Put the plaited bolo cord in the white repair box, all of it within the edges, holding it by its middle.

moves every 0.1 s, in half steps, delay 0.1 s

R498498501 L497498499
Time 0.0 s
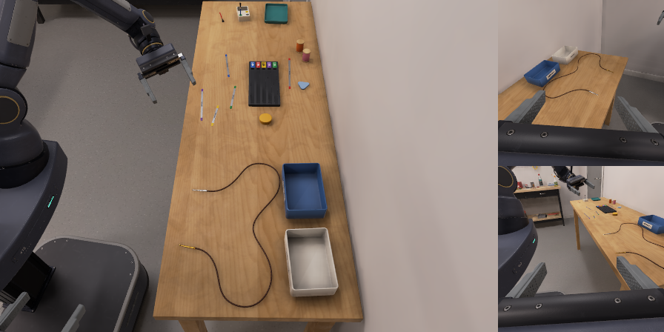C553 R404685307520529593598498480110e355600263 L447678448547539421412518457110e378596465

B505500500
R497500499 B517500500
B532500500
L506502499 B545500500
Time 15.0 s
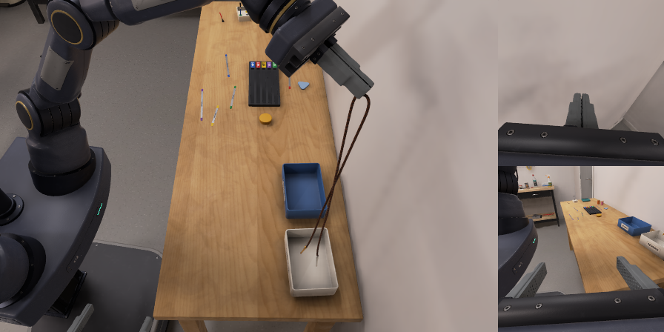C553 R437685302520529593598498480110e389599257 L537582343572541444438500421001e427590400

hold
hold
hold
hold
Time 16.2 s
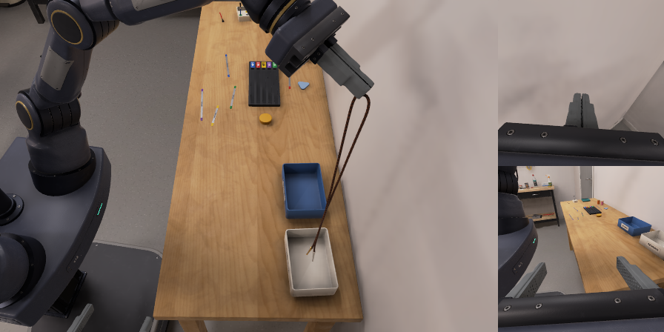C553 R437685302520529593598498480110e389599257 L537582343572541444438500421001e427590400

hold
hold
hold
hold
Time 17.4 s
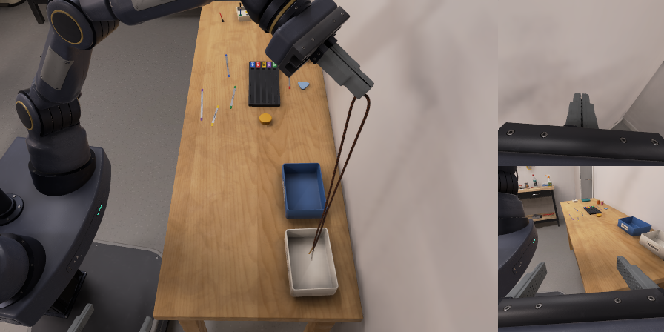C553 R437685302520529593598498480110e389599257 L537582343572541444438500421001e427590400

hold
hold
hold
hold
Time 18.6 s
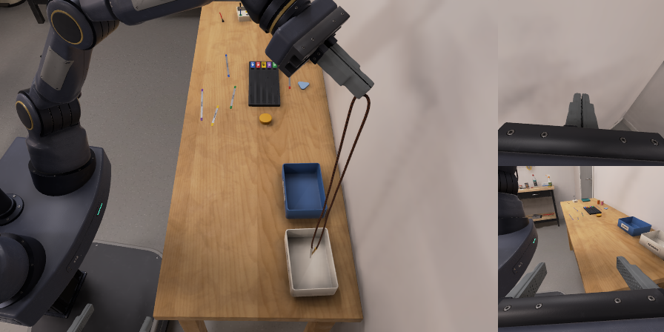C553 R437685302520529593598498480110e389599257 L537582343572541444438500421001e427590400

hold
hold
hold
hold
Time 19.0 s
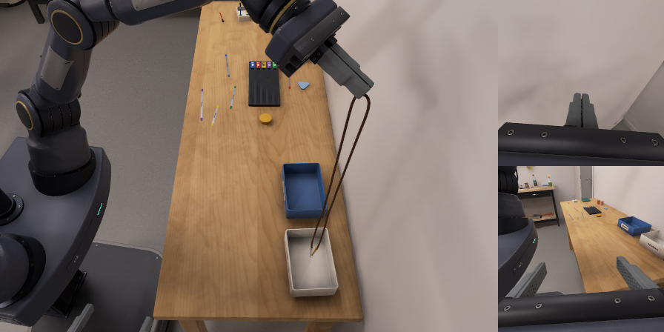C553 R437685302520529593598498480110e389599257 L537582343572541444438500421001e427590400

hold
hold
hold
hold
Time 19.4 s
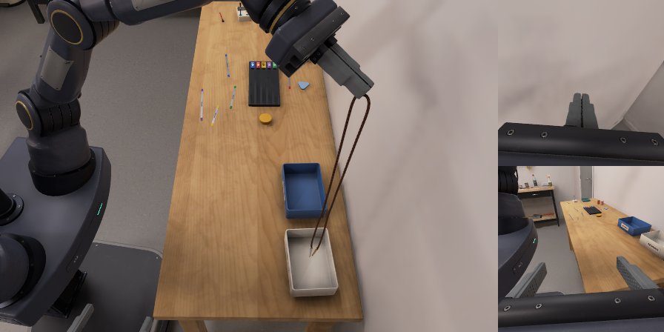C553 R437685302520529593598498480110e389599257 L537582343572541444438500421001e427590400

L497518503501500502500
L497542503
L497572503503500503500
L497590503504500505500
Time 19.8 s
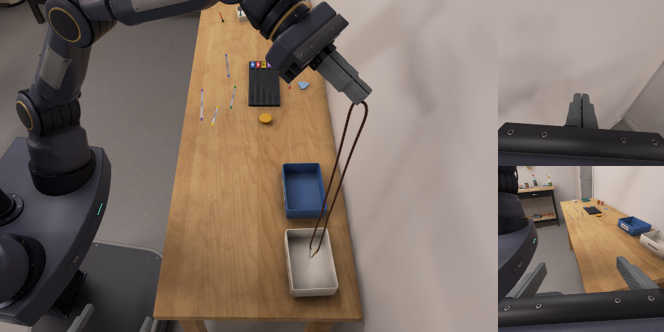C553 R437685302520529594598498480110e389599257 L538589343572542444438500421001e424587402

L498602501505500506500
L499606503505500506500
L497610503505500506500
L497610503503500507500
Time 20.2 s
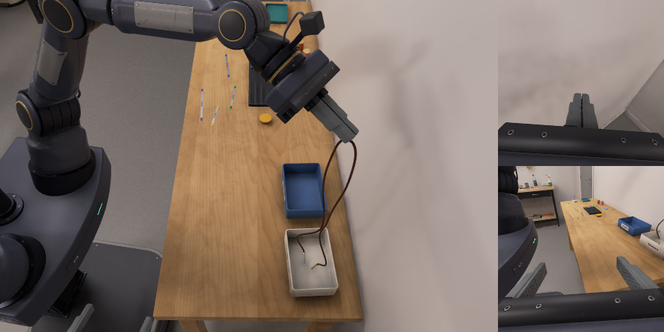C553 R437685302520529594598498480110e389599257 L538608343570546445438501421001e423587403

L497608503503500507500
L499608503505500506500
L499610503505500506500
L499604503505500506500
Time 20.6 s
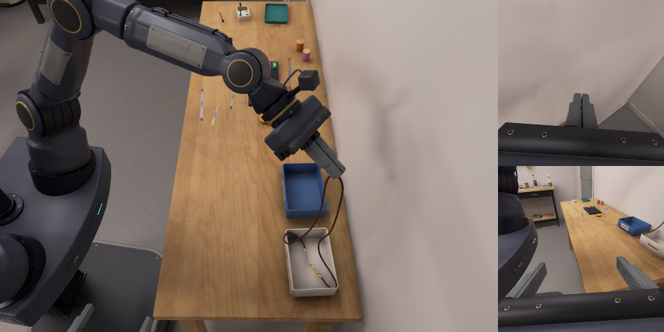C553 R437685302520529593598498480110e389599257 L538635343567552447438500421001e428590405

L498606505505500506500
L497606503505502506500
L498608501505502506500
L498606501505500506500
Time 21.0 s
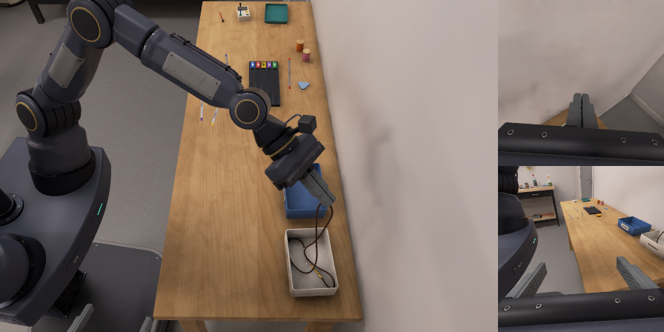C553 R437685302520529593598498480110e389599257 L538658343564557449438500422001e436596405

L499606503505500506500
L499608503505500506500
L499604503504500505500
L497608503504500505500
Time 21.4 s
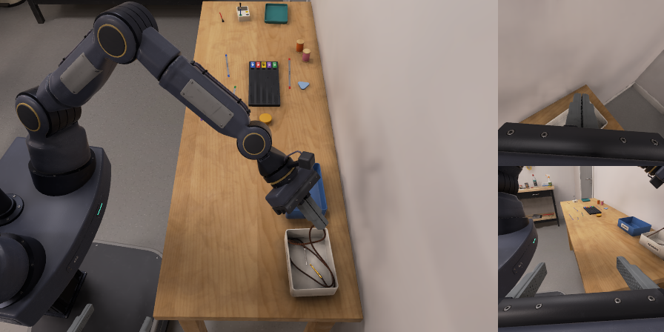C553 R437685302520529593598498480110e389599257 L538679343562562451438500422001e442603404

L499604503503500507500
L499600503503500507500
L498592501504500505500
L497588503504500505500
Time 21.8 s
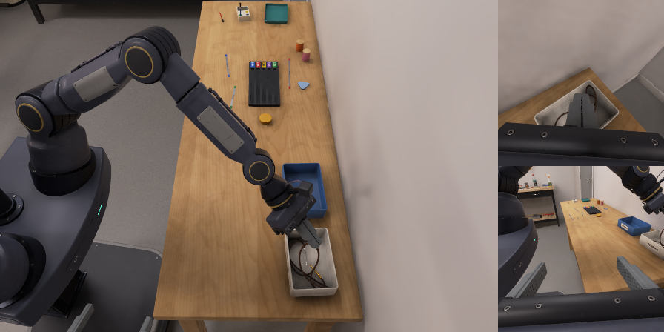C553 R437685302520529593598498480110e389599257 L538704343558567453438500422000e453618404

L498572501
L499560503502500504500
L499540503
L496524502
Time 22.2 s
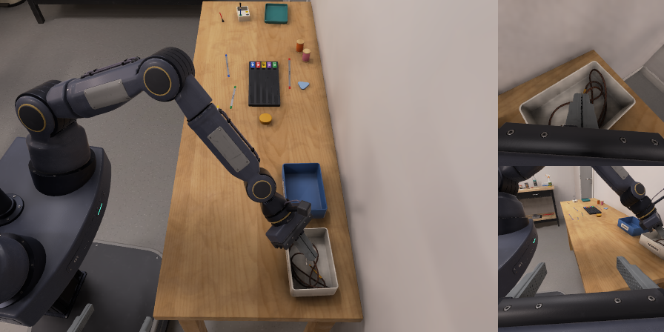C553 R437685302520529593598498480110e389599257 L538719343556569455438500422000e457627403

L498510501
L498502501
hold
hold
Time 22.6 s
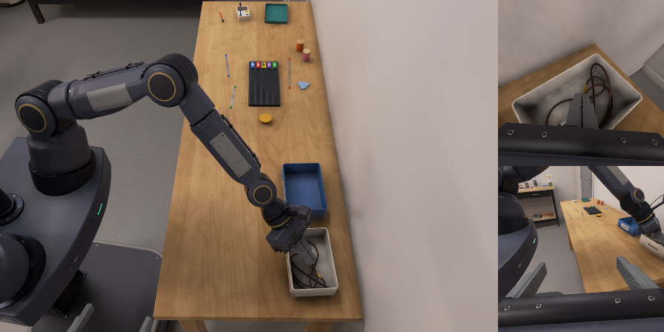C553 R437685302520529593598498480110e389599257 L538722343556569455438500422000e457628404

hold
hold
L500498500
hold
hold
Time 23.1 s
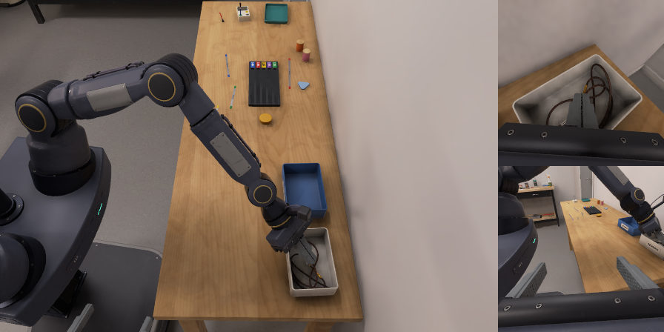C553 R437685302520529593598498480110e389599257 L538722343556569455438500422000e457629403

hold
L498498501500500500524
hold
hold
hold
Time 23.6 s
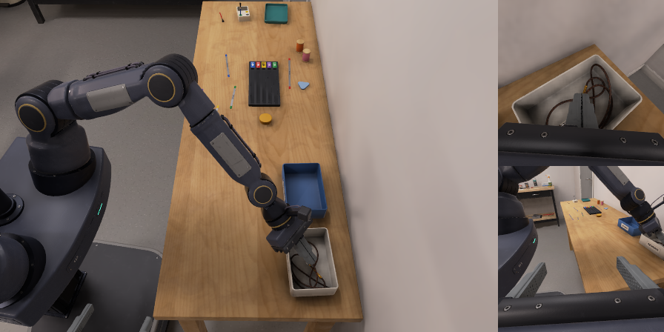C553 R437685302520529593598498480110e389599257 L538722343556569455438500422009e457628403

hold
hold
L495488504
L489470509
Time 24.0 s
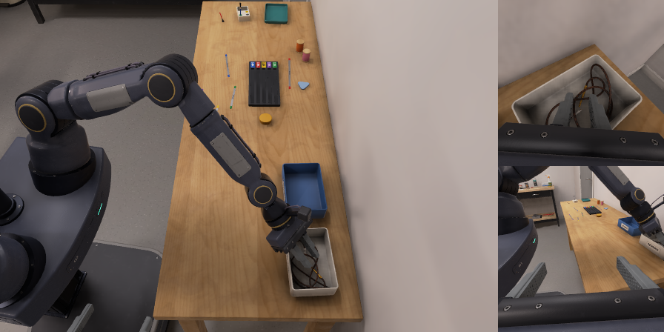C553 R437685302520529593598498480110e389599257 L538721343556569455438500422024e457628403

L479448516499500498540
L470430525498500496540
L462418533498500496540
L454416539498500496540
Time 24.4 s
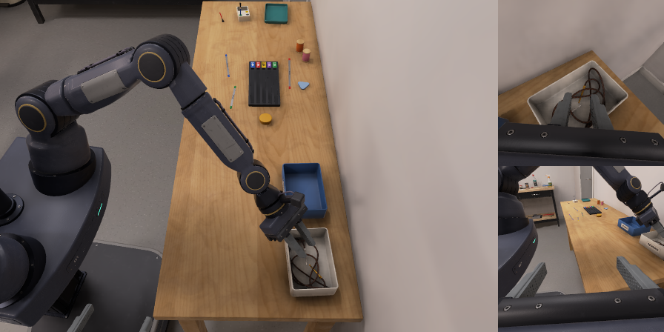C553 R437685302520529594598498480110e389599257 L532707348558568454438500422043e452615410

L449424538497500497540
L446428542497500497540
L450438540498500496540
L461454531499500498531
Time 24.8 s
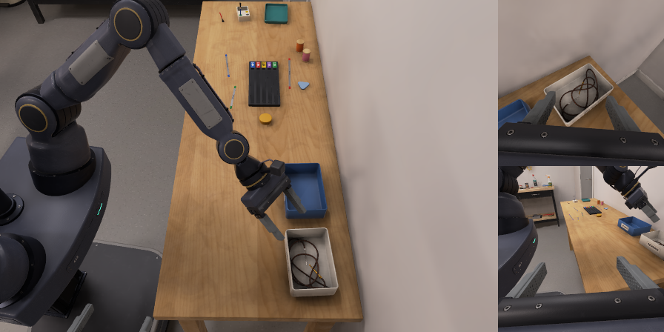C553 R437685302520529594598498480110e389599257 L522692356560565453438501422093e441602421

L476474520
L489490509
hold
L498498501
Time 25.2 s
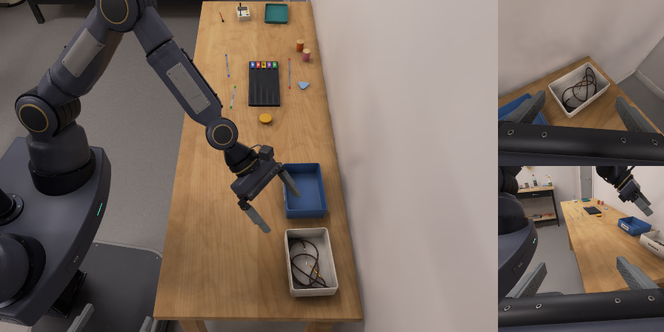C553 R437685302520529593598498480110e389599257 L519689358560565453438500422110e438599424

L498498501499500498500
hold
hold
hold
hold
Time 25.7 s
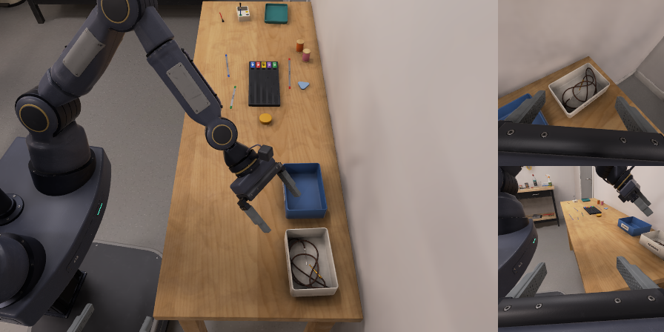C553 R437685302520529593598498480110e389599257 L519689358560565453438501422110e438599425

hold
hold
hold
hold
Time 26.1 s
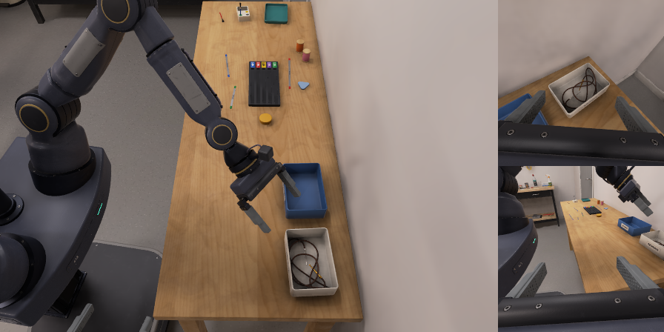C553 R437685302520529593598498480110e389599257 L519689358560565453438501422110e438599425

hold
hold
hold
hold
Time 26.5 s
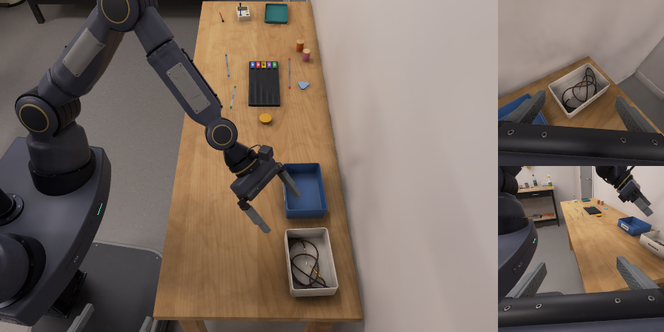C553 R437685302520529593598498480110e389599257 L519689358560565453438500422110e438599425

done
